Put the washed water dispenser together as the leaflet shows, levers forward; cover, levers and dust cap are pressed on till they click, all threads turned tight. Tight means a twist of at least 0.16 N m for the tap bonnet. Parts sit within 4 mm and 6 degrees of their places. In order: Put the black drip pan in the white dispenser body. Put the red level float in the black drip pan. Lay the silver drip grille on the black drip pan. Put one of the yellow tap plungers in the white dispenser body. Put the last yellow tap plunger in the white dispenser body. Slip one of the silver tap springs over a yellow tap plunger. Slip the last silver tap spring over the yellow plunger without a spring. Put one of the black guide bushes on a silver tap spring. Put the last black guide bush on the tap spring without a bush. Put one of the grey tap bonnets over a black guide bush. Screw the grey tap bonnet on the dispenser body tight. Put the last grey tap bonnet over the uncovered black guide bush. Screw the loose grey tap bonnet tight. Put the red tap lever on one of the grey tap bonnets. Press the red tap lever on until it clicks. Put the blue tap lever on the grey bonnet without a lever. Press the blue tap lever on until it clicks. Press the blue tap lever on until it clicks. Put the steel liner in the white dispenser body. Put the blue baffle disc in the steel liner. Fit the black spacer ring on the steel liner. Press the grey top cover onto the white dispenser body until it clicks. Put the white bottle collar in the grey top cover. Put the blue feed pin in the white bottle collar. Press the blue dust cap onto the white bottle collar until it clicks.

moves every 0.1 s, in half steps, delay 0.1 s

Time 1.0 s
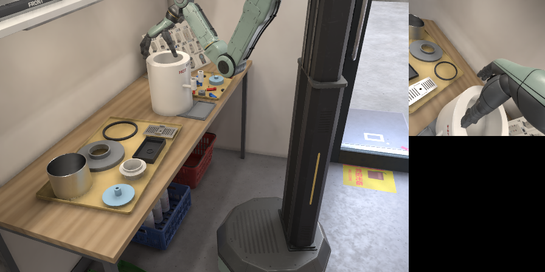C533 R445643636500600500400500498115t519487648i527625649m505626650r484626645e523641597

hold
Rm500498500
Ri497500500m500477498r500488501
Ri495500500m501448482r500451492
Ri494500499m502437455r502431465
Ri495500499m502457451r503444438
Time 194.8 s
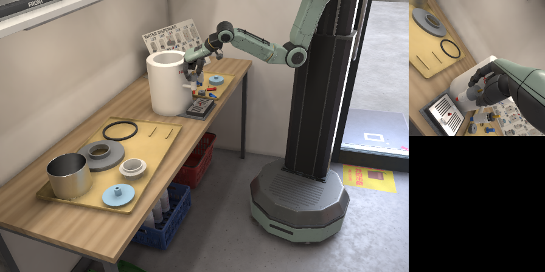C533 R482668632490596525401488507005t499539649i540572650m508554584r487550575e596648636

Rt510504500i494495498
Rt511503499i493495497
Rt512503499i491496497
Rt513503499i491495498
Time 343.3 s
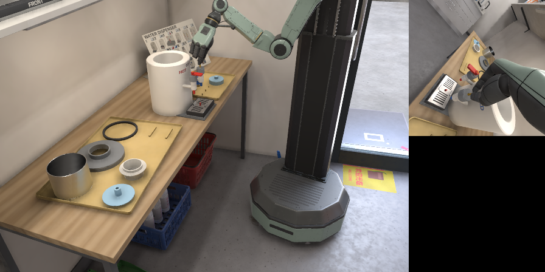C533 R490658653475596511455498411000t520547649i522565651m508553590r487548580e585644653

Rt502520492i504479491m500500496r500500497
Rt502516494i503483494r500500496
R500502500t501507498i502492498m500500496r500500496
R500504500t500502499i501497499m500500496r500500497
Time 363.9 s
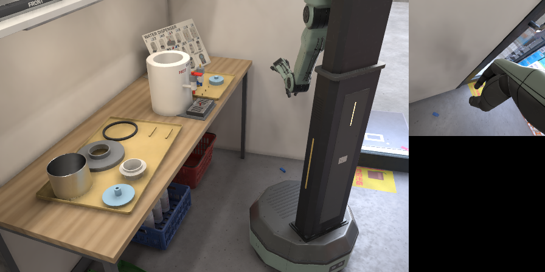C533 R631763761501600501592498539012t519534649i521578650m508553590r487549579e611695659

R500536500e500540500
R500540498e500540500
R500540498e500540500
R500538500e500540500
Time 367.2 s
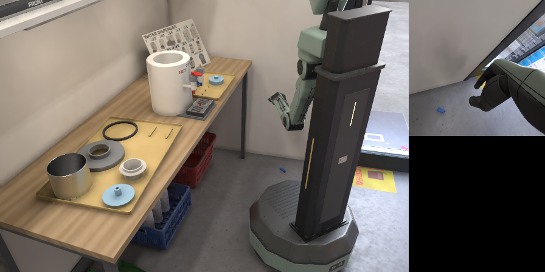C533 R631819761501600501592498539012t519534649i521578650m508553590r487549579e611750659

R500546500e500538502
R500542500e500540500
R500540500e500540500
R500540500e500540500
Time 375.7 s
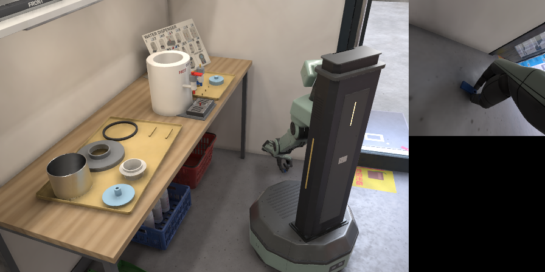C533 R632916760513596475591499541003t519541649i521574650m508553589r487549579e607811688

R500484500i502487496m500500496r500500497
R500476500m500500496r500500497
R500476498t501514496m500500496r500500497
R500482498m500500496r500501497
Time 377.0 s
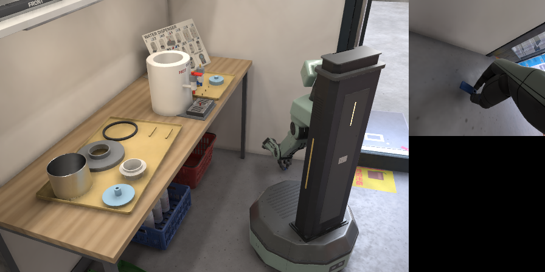C533 R632911760513596475591499541003t519542649i521574650m508553577r487551568e608817681

R500490500e500490500
R500484500e500480502
R500478502e500474502
R500472500e500472500
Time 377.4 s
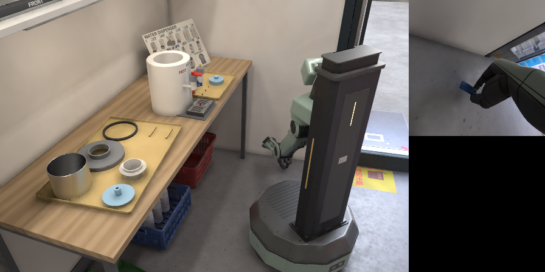C533 R632908760513596475591499541003t519542649i521574650m508553577r487551568e608815681

R500466500e500466500
R500460500e500462498
R500454500e500464496
R500450498e500466492
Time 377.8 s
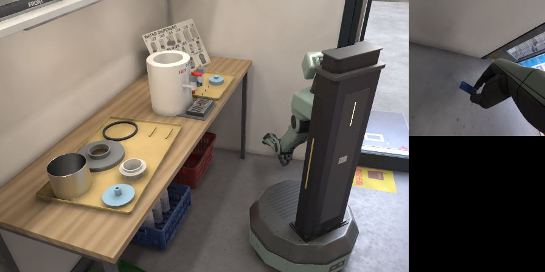C533 R632899760513596475591499541003t519542649i521574650m508553577r487551568e608808681

R500454500e500462496
R500458500e500460500
R500460500e500460502
R500462500e500460502
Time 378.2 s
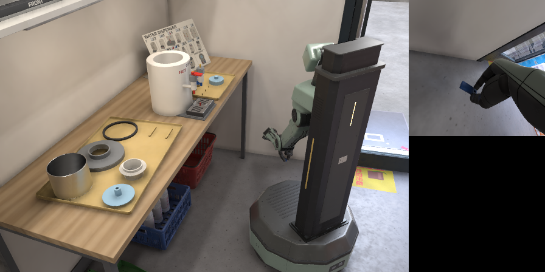C533 R632889760513596475591499541003t519542649i521574650m508553577r487551568e608799680

R500460500e500460500
R500460500e500460500
R500462500e500460502
R500464500e500460502
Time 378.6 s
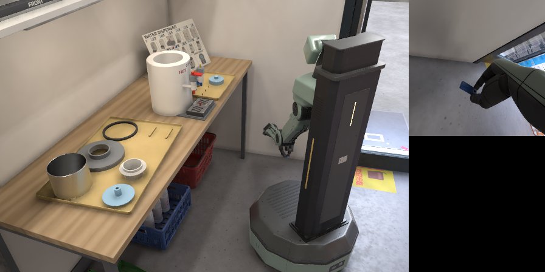C533 R632881760513596475591499541003t519542649i521574650m508553577r487551568e608791680

R500460500e500462500
R500460500t502505498e500462500
R500462500e500460500
R500462500e500460502
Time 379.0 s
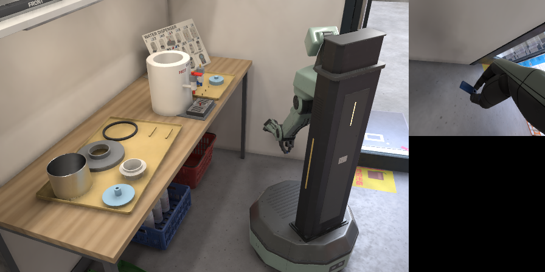C533 R632872760513596475591499541003t520542648i521574650m508553577r487551568e608782680

R500462500e500460502
R500462500e500460502
R500462500e500460500
R500458500e500462498
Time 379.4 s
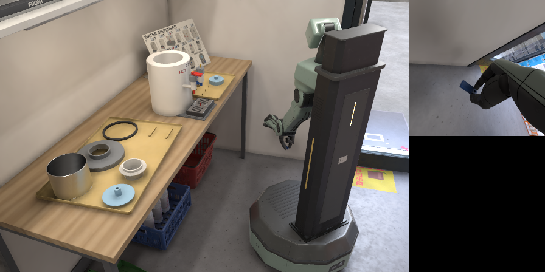C533 R632863760513596475591499541003t520542648i521574650m508553577r487551568e608773680

R500458500e500462498
R500460500e500460500
R500462500e500460502
R500462500e500460500
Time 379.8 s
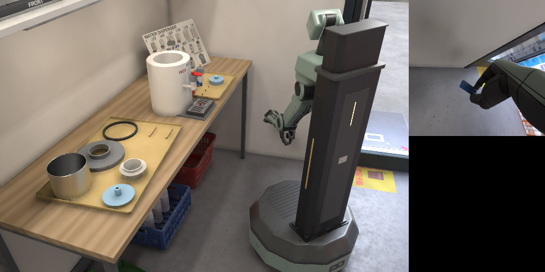C533 R632854760513596475591499541003t520542648i521574650m508553577r487551568e608764680

R500462500e500460500
R500462500e500460502
R500460500e500460500
R500460500e500460500
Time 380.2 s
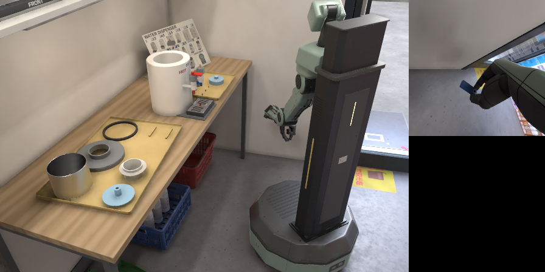C533 R632846760513596475591499541003t520542648i521574650m508553577r487551568e608755680

R500460500e500460500
R500458500e500462500
R500462500e500460500
R500464498e500460502
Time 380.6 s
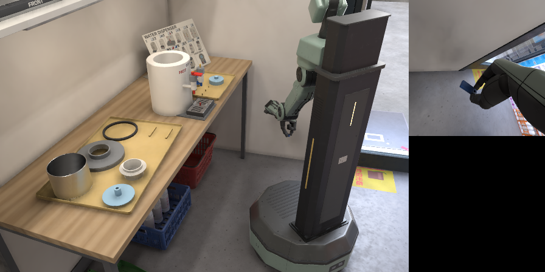C533 R632836760513596475591499541003t520542648i521574650m508553577r487551568e608747680

R500460500e500460500
R500460500e500460500
R500460500e500460500
R500458500e500460500
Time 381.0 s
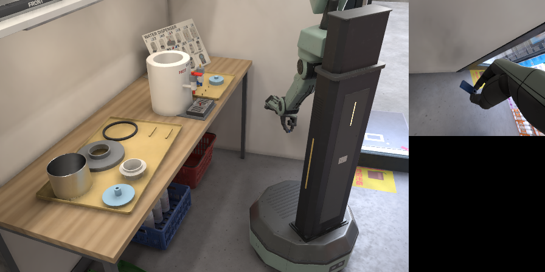C533 R632828760513596475591499541003t520542648i521574650m508553577r487551568e608738680

R500458500e500460500
R500462500e500458502
R500462500e500460502
R500462500e500460500
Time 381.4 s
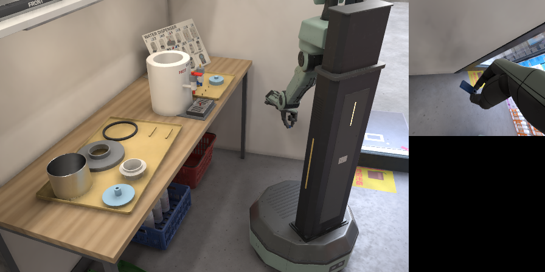C533 R632819760513596475591499541003t520542648i521574650m508553577r487551568e608729680

R500466500e500458504
R500472500t500505499e498454510
R500478500e498466506
R500486500e500484500
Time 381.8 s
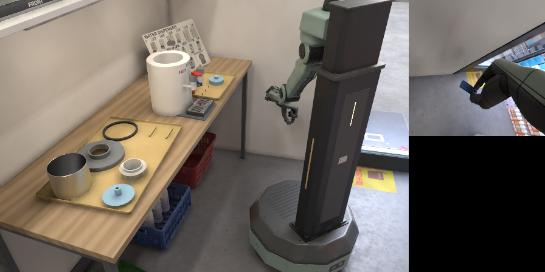C533 R632813760513596475591499541003t520542648i521574650m508553577r487551568e608719681

R500492500e500496498
R500496500
hold
hold
hold
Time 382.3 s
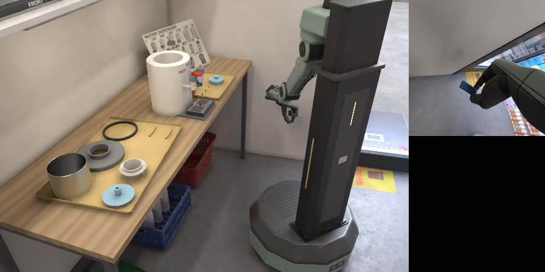C533 R632811760513596475591499541003t520541648i521574650m508553577r487551568e608717681

R500498500
R500492500e500494500
R500484500e500484500
R500478500e500476500
R500472500e500470500
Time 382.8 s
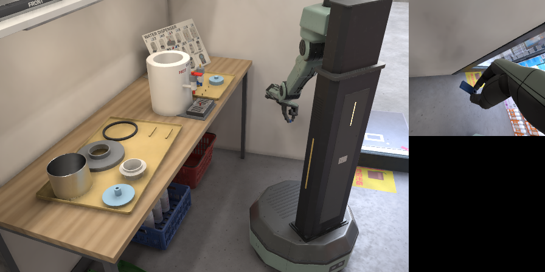C533 R632808760513596475591499541003t520541648i521574650m508553577r487551568e608715681

R500464500i500493498e500464500
R500458500e500460500
R500454500e500462496
R500448500e500466492
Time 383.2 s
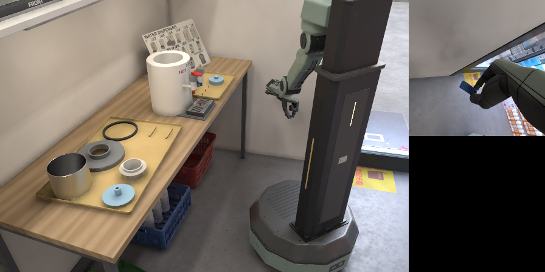C533 R632800760513596475591499541003t520541648i521573650m508553577r487551568e608708681

R500452500e500464494
R500458500e500460500
R500462498e500458502
R500460500e500458502
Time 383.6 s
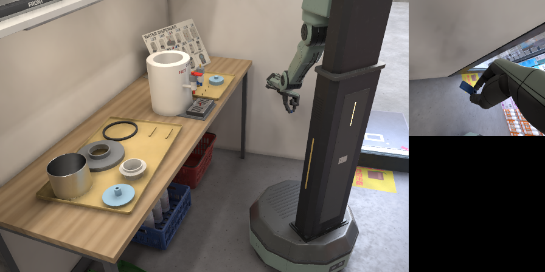C533 R632789760513596475591499541003t520541648i521573650m508553577r487551568e608699680

R500458500e500460500
R500458500e500460500
R500460500e500458502
R500458500e500458500
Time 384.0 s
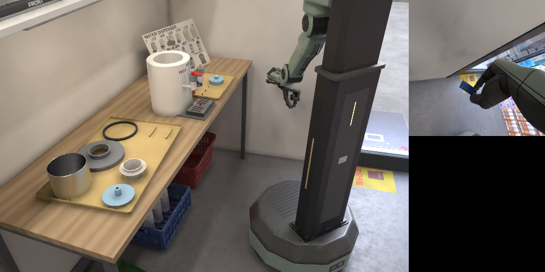C533 R632780760513596475591499541003t520541648i521573650m508553577r487551568e608690680

R500456500e500460500
R500460500e500460500
R500462500e500460502
R500462500e500460502
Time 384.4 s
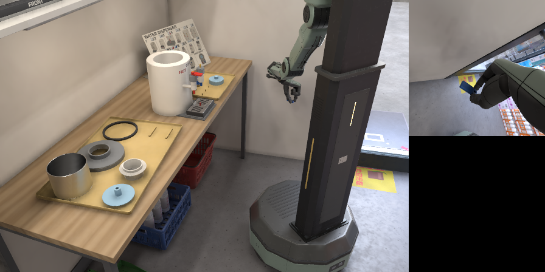C533 R632771760513596475591499541003t520541648i521573650m508553577r487551568e608681680

R500462500e500460502
R500458500e500462498
R500458500e500462498
R500462500e500460502
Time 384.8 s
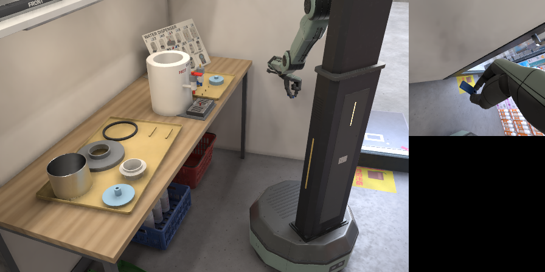C533 R632762760513596475591499541003t520541648i521573650m508553577r487551568e608672680

R500464500e500460502
R500462500e500460502
R500460500e500460500
R500458500e500460498
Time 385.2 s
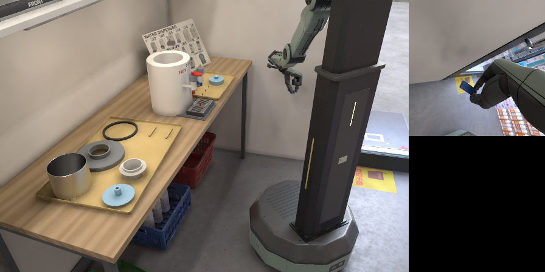C533 R632754760513596475591499541003t520541648i521573650m508553577r487551568e608664680

R500458498e500460500
R500460498e500458500
R500458500e500458500
R500460500e500458502
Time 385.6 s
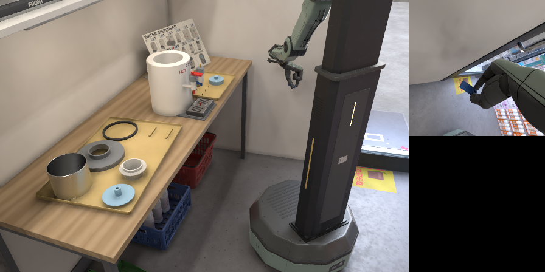C533 R632744760513596475591499541003t520541648i521573650m508553577r487551568e608654680

R500458500e500458502
R500456500e500458500
R500458500e500458502
R500462500e500458502
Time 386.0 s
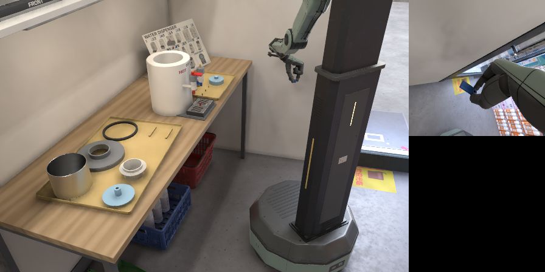C533 R632735760513596475591499541003t520541648i521573650m508553577r487551568e608645680

R500462500e500458502
R500464500e498456504
R498470500e498454508
R498478500e498466506
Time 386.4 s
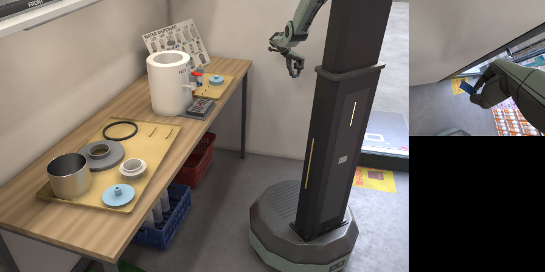C533 R632727760513596475591499541003t520541648i521573650m508553577r487551568e608635680

R500486500e500482502
R502492500
hold
hold
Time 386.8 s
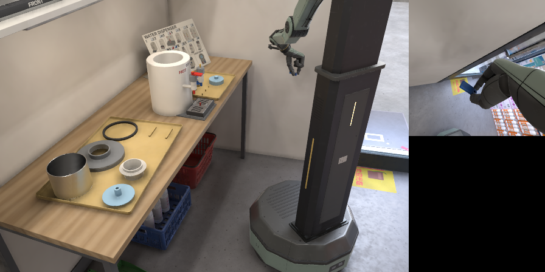C533 R632724760513596475591499541003t520541648i521573650m508553577r487551568e608630681

hold
R490488490500494500500
R479476479500490500500
R475472473500488500500t499507498i501493498
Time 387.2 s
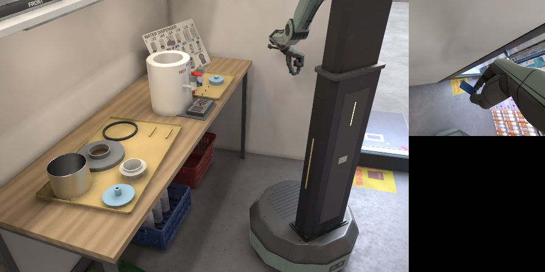C533 R631723758514596475590499544003t520541648i521573650m508553577r487551568e608633678

R473470473500486500500t500509498i502491497
R467462471500482500500t500510497i502489496
R461454469500480500500t502512496i502488496m500501499r500501499
R457450469498478500500t502514496i502487496
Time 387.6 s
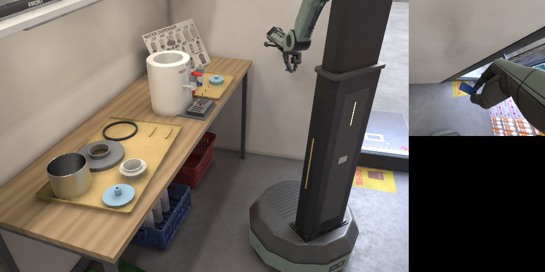C533 R624715752517596477584498555002t518541648i522572649m508553577r487551568e607641664

R453444465498474500500
R447438461500468500500t502514496
R439434456498464500500
R433430452498458500500
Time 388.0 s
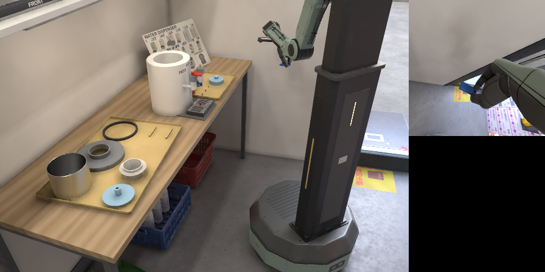C533 R613702744521596482570498572002t519542648i522572649m508554576r487552567e607647649

R429428448498454500500
R424428444498450500500
R420428442498448500500
R420430440498446500500
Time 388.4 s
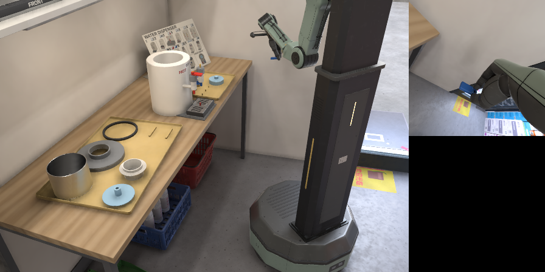C533 R600688735526596489544498590002t519542648i522572649m508554576r487552567e608650635

R418436438498442502500
R418440434498440502500
R418442432498440500500
R416446430498438500500
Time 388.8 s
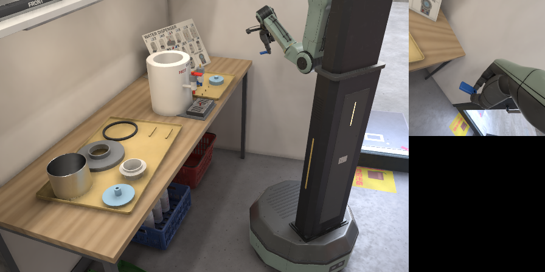C533 R580671720529596503496498600002t519542648i522572649m508554576r487552567e612652624

R416450428498438502500
R416456426498436502500t503514496
R416460424496434502500
R416466420496434502500
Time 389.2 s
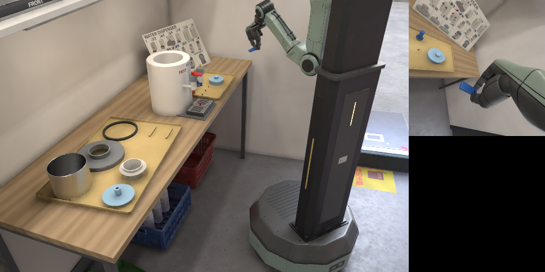C533 R561661704525595517450498587002t519542648i522572649m508554576r487552567e615652619

R416472418498434502500
R418476416498434502500
R422480412498434502500
R425488408496432502500
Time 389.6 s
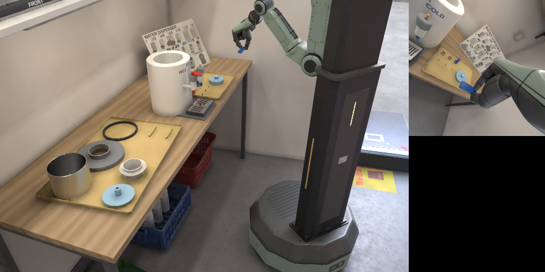C533 R542655686514595526415499552002t520542648i522572650m508554576r487552567e616652618

R429494406496432502500
R437498400496434502500
R447502393496434502500
R457506389498434502500
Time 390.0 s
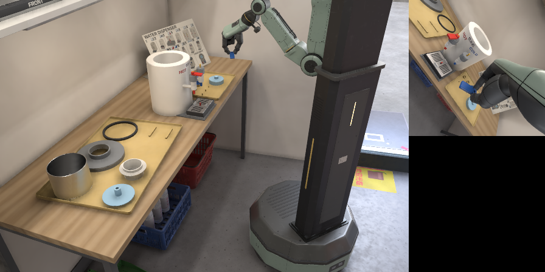C533 R527653665500596529400499504002t520542648i522572650m508554576r487552567e615652619

R469510387498436500500
R481510384496438500500
R489510382496438502500
R501510382496438500500
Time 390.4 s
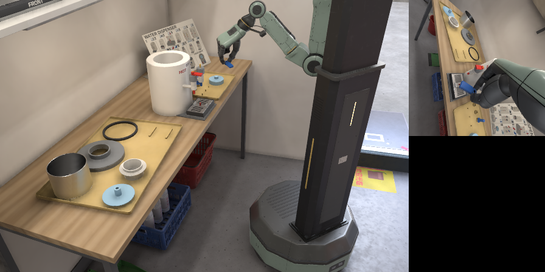C533 R521655640487596526410499457002t520542648i522572650m508554576r487552567e617652619

R511508384496440500500
R517508384496442500500
R523506383496444500500
R527504385496446500500
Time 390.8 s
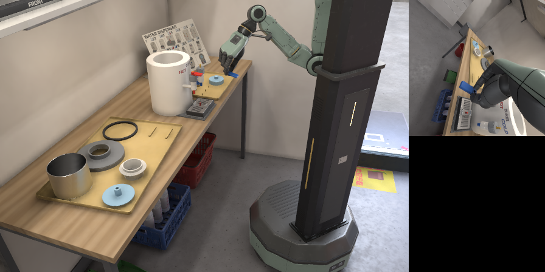C533 R523657614477596518437499422002t520542648i522572650m508554576r487552567e619652619

R531502387496448500500
R535502387496450498500
R537500387496454498500
R539498387496456498500
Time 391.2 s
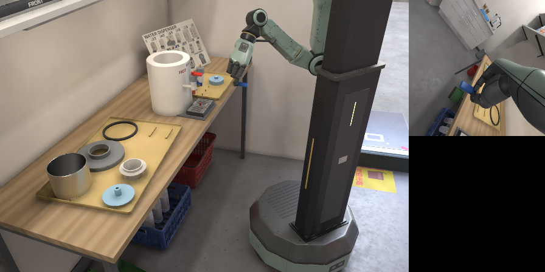C533 R530658588473596508471499404002t520542648i522572650m508554576r487552567e619652620

R541498389498458498500
R543496391498462500500t503513496
R541494395496470500500
R538494409496482498500
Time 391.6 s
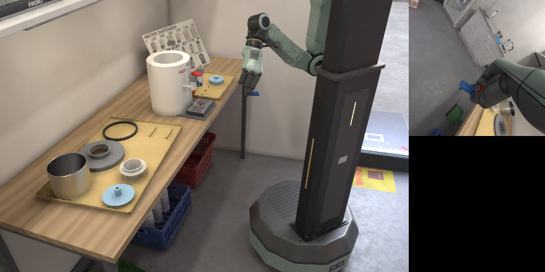C533 R537657567471596501497500400002t520542648i522572650m508554576r487552567e615652619

R530494425496490498500
R520494443
R513496462
R506498482t501512496i501488496
